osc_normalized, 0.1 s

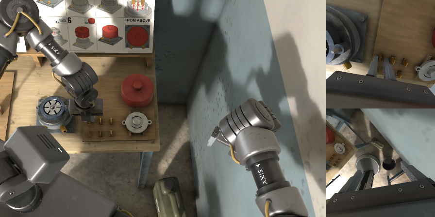R 402 -374 341, 0 0 -100, 0 -100 0, 110. L 403 102 35, 1 0 -100, 50 -87 1, 16. Camera 18 -257 1210, 43 11 -90, 44 -89 10

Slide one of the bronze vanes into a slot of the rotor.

[0.000, 0.000, 0.000, 0.000, 0.000, 0.000, -1.00, 0.000, -0.002, -0.013, 0.000, 0.000, 0.000, 0.71]
